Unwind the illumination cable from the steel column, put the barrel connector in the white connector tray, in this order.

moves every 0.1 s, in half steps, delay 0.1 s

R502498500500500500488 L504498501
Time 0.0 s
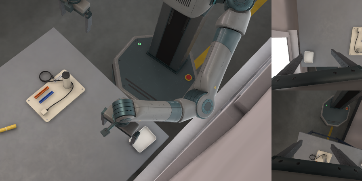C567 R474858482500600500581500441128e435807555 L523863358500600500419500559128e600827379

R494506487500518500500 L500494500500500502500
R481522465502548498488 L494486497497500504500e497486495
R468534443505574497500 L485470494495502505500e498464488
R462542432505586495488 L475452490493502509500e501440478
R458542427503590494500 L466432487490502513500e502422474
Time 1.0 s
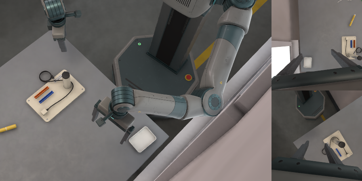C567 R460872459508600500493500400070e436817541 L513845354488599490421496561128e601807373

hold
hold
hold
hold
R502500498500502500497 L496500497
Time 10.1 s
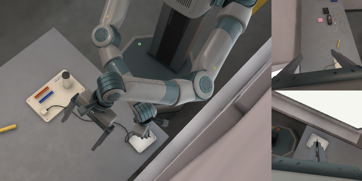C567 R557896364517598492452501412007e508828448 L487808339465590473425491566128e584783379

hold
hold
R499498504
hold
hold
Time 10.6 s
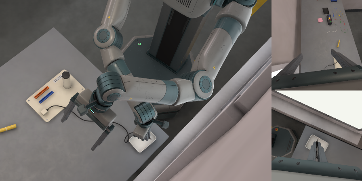C567 R558898363517598491452500412007e511829447 L486808339465590473425491566128e584783379

R499498504
R497498506
hold
hold
hold
hold
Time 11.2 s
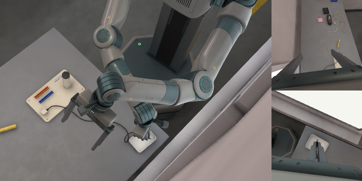C567 R558898364517598491452500412007e510829448 L486808339465590473425491566128e584783379

R498516502498502500500
R494536501498504500500
R494550501
R494550501500504500500e521526505
R498542502e524524504
R500532502e522518503
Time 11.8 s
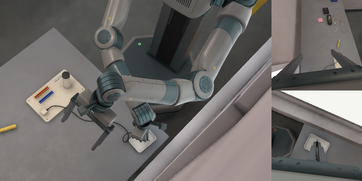C567 R557905363517598490450500413007e512832448 L486808339465590473425491566128e584783379

R500518502
hold
R499500504498500500500
hold
hold
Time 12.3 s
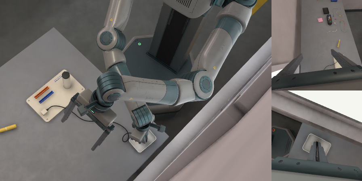C567 R557910363517598490450500414007e514835449 L486808339465590473425491566128e584783379

hold
R499498504500500500515
hold
hold
hold
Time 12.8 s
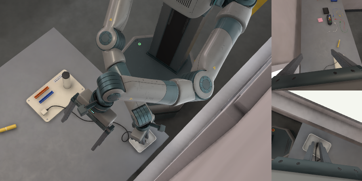C567 R557910363517598490450500414022e513835449 L487808339465590473425491566128e584783379

R500492502
R500472502
R499448504500500500512
R495420509
R487402516500500500525
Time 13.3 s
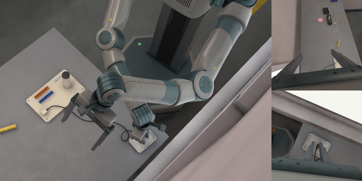C567 R557907363517598490450500414033e512834449 L487808339465590473425491566128e584783379

R478390523
R471390530500500500523
R469400534
R469416534
R478444525
